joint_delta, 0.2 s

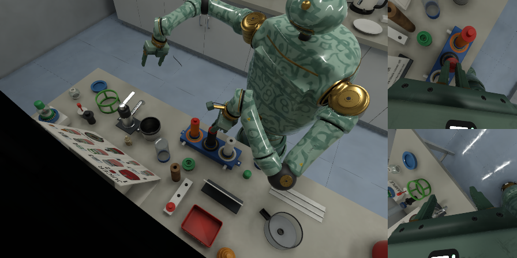R joints 76 83 -67 110 98 -93 -33, 482 -481 178, 33 -15 -93, -94 0 -33, 80. L joints 62 16 -57 124 103 -137 -89, 409 3 172, 25 -28 -93, -70 -71 2, 14. Torso joints 287. Base. Camera 743 398 898, -29 -48 -82, -88 48 3

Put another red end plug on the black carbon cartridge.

R500499500499500499500500 L486500501495484503486486 B500500500
